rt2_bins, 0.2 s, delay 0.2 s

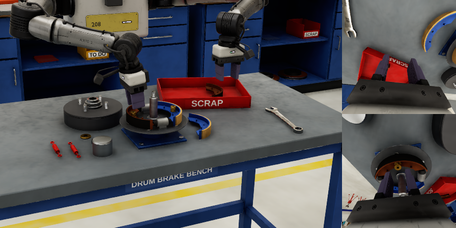R 600 -100 122, 0 14 -99, -100 0 0, 30. L 553 243 154, 0 0 -100, 0 -100 0, 46. Base. Camera 2049 -641 682, -85 39 -36, 41 91 1

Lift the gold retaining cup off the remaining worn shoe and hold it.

0 128 128 121 128 128 128 172 128 128 128 128 128 128 131 128 128 128
